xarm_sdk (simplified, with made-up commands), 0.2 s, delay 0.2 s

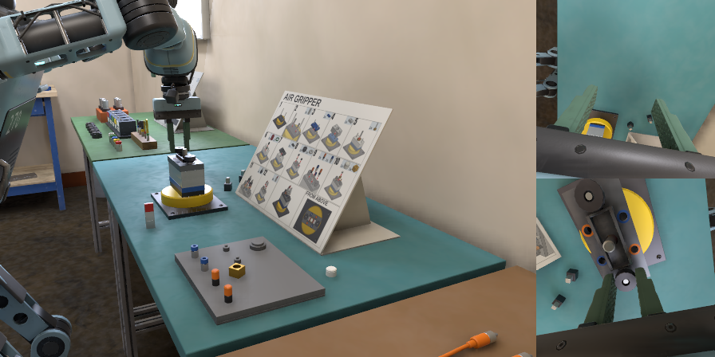R 445 76 138, 0 0 -100, -100 -5 0, 25. L 442 362 305, 0 0 -100, 99 17 0, 68. Base. Camera 359 -1083 381, 25 93 -28, 96 -27 -1
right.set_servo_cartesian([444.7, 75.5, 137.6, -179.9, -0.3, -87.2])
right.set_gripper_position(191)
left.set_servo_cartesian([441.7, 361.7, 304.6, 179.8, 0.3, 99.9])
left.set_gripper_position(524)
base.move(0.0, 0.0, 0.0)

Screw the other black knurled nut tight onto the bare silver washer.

right.set_servo_cartesian([444.2, 76.8, 138.6, -179.7, 0.2, -86.6])
right.set_gripper_position(307)
left.set_servo_cartesian([441.4, 361.9, 304.6, 179.9, 0.3, 99.8])
base.move(0.1, -0.1, 0.0)
